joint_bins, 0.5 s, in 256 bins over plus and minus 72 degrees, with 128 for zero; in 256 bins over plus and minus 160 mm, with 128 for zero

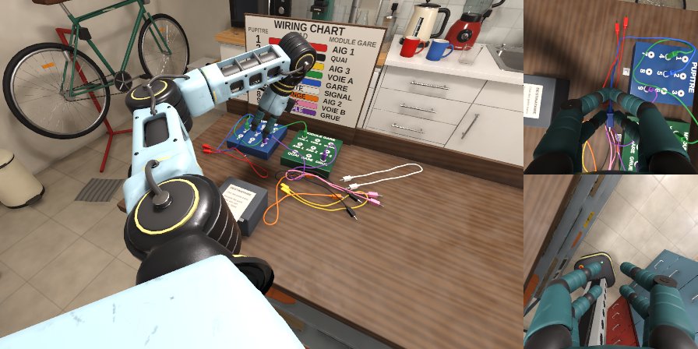R joints 116 72 -100 119 -76 99 -29, 397 -285 195, 0 0 -100, -23 -97 0, 25, tips 19 -20 131, 19 20 131, -19 20 131, -19 -20 131. L joints 102 95 -92 94 -107 114 40, 316 605 160, -26 26 -93, 69 73 1, 0, tips 18 3 131, 19 -6 132, -19 -11 131, -19 10 131. Torso joints 676. Base. Head 66 44. Camera 86 76 531, 29 66 -69, 92 -40 0

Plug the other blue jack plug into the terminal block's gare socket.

128 128 128 128 128 128 128 56 128 128 128 128 128 128 128 128 128 128 128 128 120 120 129 142 99 109 83 0 128 128 128 128 128 128 128 128 128 128 128 128 128 128 128 128 128 128
